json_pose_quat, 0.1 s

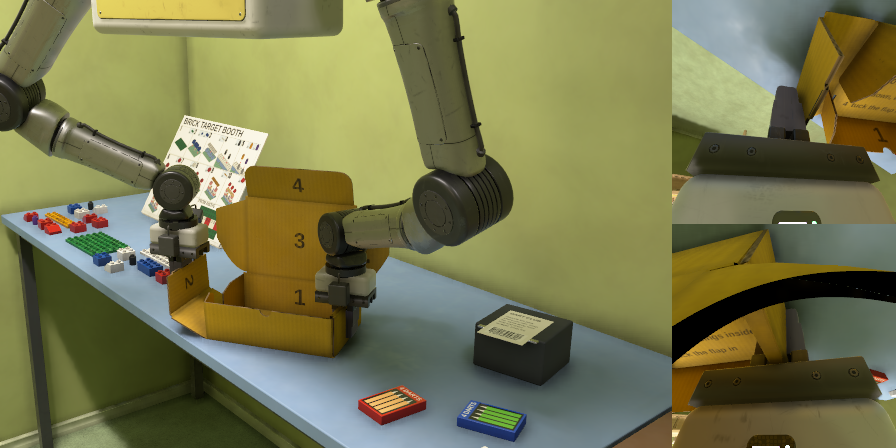R 248 -47 25, 0 -2 -100, 28 -96 2, 9. L 160 261 75, -1 -1 -100, 28 -96 0, 0. Base. Camera -772 -730 556, 79 55 -27, 57 -82 1
{"right": {"position": [0.248, -0.047, 0.025], "rotation": [0.008, 0.990, 0.142, 0.000], "gripper": 0.009}, "left": {"position": [0.160, 0.261, 0.075], "rotation": [0.003, 0.990, 0.140, -0.003], "gripper": 0.000}, "base": [0.000, 0.000, 0.000]}

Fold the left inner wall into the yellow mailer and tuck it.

{"right": {"position": [0.248, -0.048, 0.022], "rotation": [0.014, 0.990, 0.139, -0.001], "gripper": 0.007}, "left": {"position": [0.168, 0.235, 0.091], "rotation": [0.003, 0.991, 0.136, -0.003], "gripper": 0.022}}
